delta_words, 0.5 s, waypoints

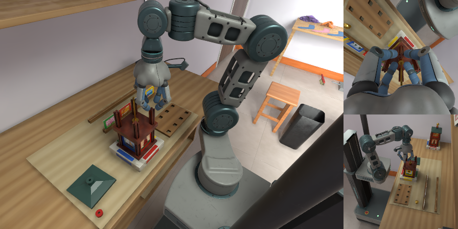R -36 400 477, 0 100 0, -55 0 -84, 30, tips 0 -24 158, 25 0 158, 0 24 158, -25 0 157. Base. Camera 655, 5 68 73, 100 -8 0

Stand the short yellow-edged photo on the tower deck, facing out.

R right 0 cw 1 close 14t500507500i521500504m500493500r479500504 B500500500
